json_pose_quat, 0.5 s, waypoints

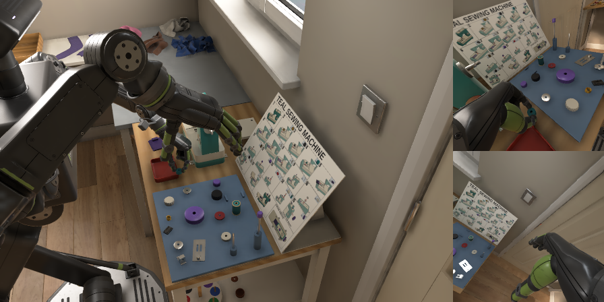R 360 -335 511, 0 0 -100, 100 0 0, 96, tips 15 -12 123, 21 106 124, 4 106 125, -13 107 122, -28 104 102. L 376 118 62, -15 -30 -94, -90 43 1, 6, tips 15 -33 125, 15 -62 125, 7 -45 63, -10 -42 56, -22 -41 51. Base. Camera 260 -835 930, 22 73 -64, 96 -30 -1
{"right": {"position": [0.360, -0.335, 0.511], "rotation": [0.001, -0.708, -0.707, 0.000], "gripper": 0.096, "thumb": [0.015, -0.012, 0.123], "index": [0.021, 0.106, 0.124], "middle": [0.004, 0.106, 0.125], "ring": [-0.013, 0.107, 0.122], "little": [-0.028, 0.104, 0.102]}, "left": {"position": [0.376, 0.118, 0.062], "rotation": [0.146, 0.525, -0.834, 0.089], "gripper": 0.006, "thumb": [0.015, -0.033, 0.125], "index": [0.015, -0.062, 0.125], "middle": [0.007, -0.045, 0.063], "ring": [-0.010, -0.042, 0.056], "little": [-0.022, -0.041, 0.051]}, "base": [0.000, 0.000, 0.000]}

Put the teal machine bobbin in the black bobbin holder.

{"right": {"position": [0.359, -0.335, 0.511]}, "left": {"position": [0.335, 0.232, 0.072], "rotation": [0.158, 0.420, -0.891, 0.069], "gripper": 0.000, "thumb": [0.016, -0.041, 0.122], "index": [0.016, -0.054, 0.123], "ring": [-0.010, -0.044, 0.055], "little": [-0.021, -0.041, 0.051]}}
